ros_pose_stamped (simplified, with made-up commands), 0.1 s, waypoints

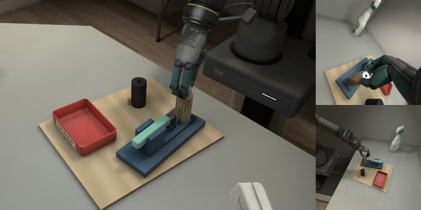R 476 41 871, -2 0 -100, 98 17 -2, 16, tips 14 26 104, 20 54 105, 5 54 105. Camera 918 315 1259, -61 -46 -65, -64 76 6
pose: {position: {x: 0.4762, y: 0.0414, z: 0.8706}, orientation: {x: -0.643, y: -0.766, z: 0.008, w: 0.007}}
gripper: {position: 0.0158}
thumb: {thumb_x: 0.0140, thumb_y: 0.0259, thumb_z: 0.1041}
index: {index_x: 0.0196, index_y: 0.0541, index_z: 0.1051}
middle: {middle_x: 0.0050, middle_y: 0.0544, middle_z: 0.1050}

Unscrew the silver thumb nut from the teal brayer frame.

pose: {position: {x: 0.4781, y: 0.0418, z: 0.8705}, orientation: {x: -0.533, y: -0.846, z: 0.004, w: 0.000}}
gripper: {position: 0.0020}
thumb: {thumb_x: 0.0137, thumb_y: 0.0420, thumb_z: 0.0984}
index: {index_x: 0.0185, index_y: 0.0472, index_z: 0.1029}
middle: {middle_x: 0.0054, middle_y: 0.0463, middle_z: 0.1018}
